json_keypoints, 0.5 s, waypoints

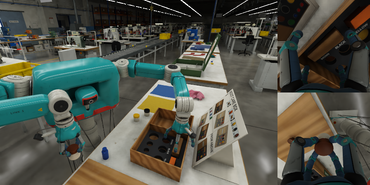R 351 -144 172, 0 0 -100, -68 73 0, 38, tips 0 -25 123, 26 0 123, 0 26 123, -25 0 123. L 517 309 81, 0 1 -100, 47 -88 -1, 123, tips 0 68 123, 68 0 123, 0 -68 124, -68 0 123. Base. Camera 841 -176 616, -73 53 -43, 59 81 -1
{"right": {"points": [351.4, -144.6, 291.8, 371.0, -165.5, 171.8, 331.6, -123.0, 171.9], "thumb": [0.0, -25.4, 122.7], "index": [26.1, 0.0, 122.8], "middle": [0.0, 25.9, 123.1], "ring": [-25.5, 0.0, 122.8]}, "left": {"points": [517.1, 308.6, 201.1, 550.2, 246.2, 80.7, 483.6, 372.4, 81.5], "thumb": [0.0, 68.4, 122.8], "index": [68.0, 0.0, 123.4], "middle": [0.0, -67.6, 123.5], "ring": [-67.8, 0.0, 123.3]}, "base": [0.0, 0.0, 0.000]}

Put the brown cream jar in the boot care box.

{"right": {"points": [351.1, -144.6, 292.2, 365.8, -160.1, 172.1, 336.4, -128.5, 172.2], "thumb": [0.0, -13.5, 117.9], "index": [10.0, -2.0, 116.8], "middle": [1.0, 9.1, 116.9], "ring": [-10.5, -2.0, 116.8]}, "left": {"points": [493.4, 329.1, 259.7, 520.8, 277.1, 139.4, 465.3, 382.4, 140.1], "thumb": [0.0, 55.1, 123.4], "index": [56.2, 0.0, 123.0], "middle": [0.0, -56.0, 123.1], "ring": [-55.8, 0.0, 123.3]}}
